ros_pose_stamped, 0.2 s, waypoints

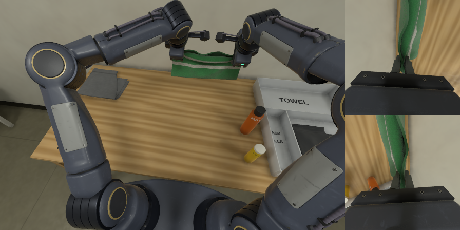R 611 -160 397, 57 -1 -82, 82 -1 57, 12. L 614 61 398, 57 0 -82, -82 1 -57, 11. Base. Head 8 55. Camera 45 10 777, 57 8 -82, 14 -99 0
right_pose: {position: {x: 0.6112, y: -0.1600, z: 0.3966}, orientation: {x: 0.680, y: 0.670, z: 0.208, w: 0.214}}
right_gripper: {position: 0.0117}
left_pose: {position: {x: 0.6143, y: 0.0614, z: 0.3981}, orientation: {x: -0.670, y: 0.680, z: -0.210, w: 0.213}}
left_gripper: {position: 0.0107}
base: {forward: 0.0000, left: 0.0000, turn_left: 0.000}
head: {pan: 0.139, tilt: 0.959}

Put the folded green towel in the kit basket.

right_pose: {position: {x: 0.6115, y: -0.1597, z: 0.3965}, orientation: {x: 0.681, y: 0.669, z: 0.210, w: 0.212}}
right_gripper: {position: 0.0063}
left_pose: {position: {x: 0.6148, y: 0.0616, z: 0.3980}, orientation: {x: -0.669, y: 0.679, z: -0.211, w: 0.214}}
left_gripper: {position: 0.0067}
base: {forward: 0.0195, left: -0.1902, turn_left: 0.002}
head: {pan: 0.137, tilt: 0.959}
